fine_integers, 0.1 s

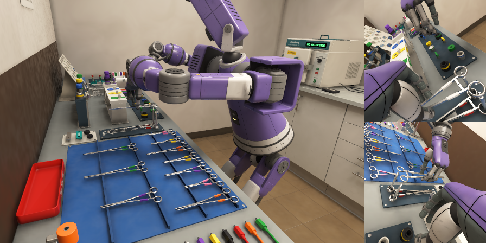R 298 -437 167, 0 0 -100, 71 70 0, 28, tips 15 25 125, 24 68 125, 6 68 125, -10 40 66. L 409 -264 126, 0 0 -100, -1 100 0, 13, tips 16 -33 125, 24 -62 125, 7 -61 125, -10 -43 56. Base. Camera 620 762 462, -37 -85 -37, -92 39 3
29829,-43717,16691,-12163,-28954,-49,2823,1477,2489,12452,2359,6843,12523,598,6781,12533,-1001,4027,6601,40873,-26377,12634,186,-31395,-60,1342,1564,-3302,12478,2432,-6208,12520,664,-6080,12495,-992,-4341,5553,0,0,0

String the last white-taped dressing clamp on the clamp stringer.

29844,-43638,16718,-12163,-28954,-55,2829,1477,2469,12428,2368,6793,12544,596,6800,12540,-1000,4028,6630,40768,-26757,11870,196,-31419,22,0,1699,-4315,12213,2343,-5719,12362,629,-5614,12310,-990,-4301,5551,0,16,1
